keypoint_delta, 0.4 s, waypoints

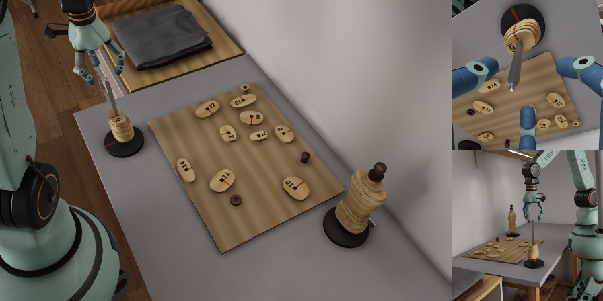R -302 686 772, 4 100 -2, 47 0 88, 64, tips 0 -40 147, 34 20 147, -35 20 147. Base. Camera 961, 2 80 60, 100 -2 0

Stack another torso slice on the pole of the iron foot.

R565465502494500513490499497t500502500i498499500m504498500
